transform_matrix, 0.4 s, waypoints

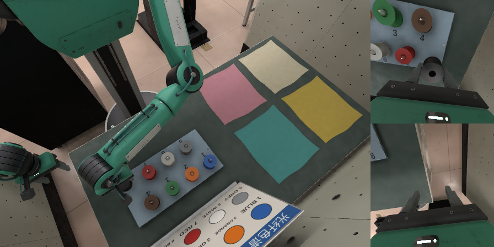R 366 -387 912, 1 1 -100, 1 -100 -1, 68. L 529 -200 905, 0 0 -100, 0 -100 0, 51. Base. Camera 739 -59 1610, -36 22 -91, 56 83 -2
right matrix: 1.000 0.008 0.008 0.366 0.008 -1.000 0.006 -0.387 0.008 -0.006 -1.000 0.912; gripper: 0.068
left matrix: 1.000 0.004 0.000 0.529 0.004 -1.000 0.001 -0.200 0.000 -0.001 -1.000 0.905; gripper: 0.051
base: 0.000 0.000 0.000

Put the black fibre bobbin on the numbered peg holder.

right matrix: 1.000 0.000 -0.001 0.366 0.000 -1.000 0.000 -0.387 -0.001 0.000 -1.000 0.912
left matrix: 1.000 -0.001 -0.002 0.529 -0.001 -1.000 0.001 -0.200 -0.002 -0.001 -1.000 0.869; gripper: 0.047
base: 0.000 0.001 0.000
